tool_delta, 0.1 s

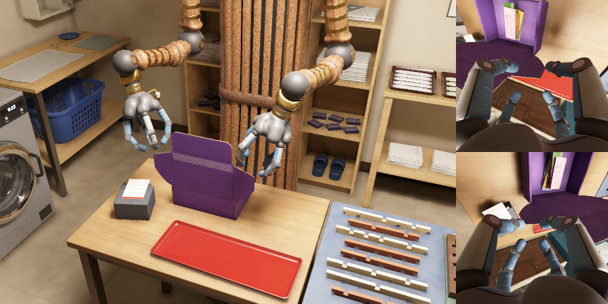R -259 775 1258, 28 91 -30, 30 -38 -87, 50, tips 0 -35 179, 35 0 178, 0 35 179, -34 0 178. L 82 775 1142, -40 92 -5, 78 37 50, 82, tips 0 51 179, 50 0 179, 0 -51 179, -50 0 179. Base. Camera 1026, 0 54 84, 100 0 0

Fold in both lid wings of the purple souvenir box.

R500500500500500500501t500500500i501500500m500500500r500500500 L485492501499502510499t500500500i500500500m500500500r500500500 B500500500
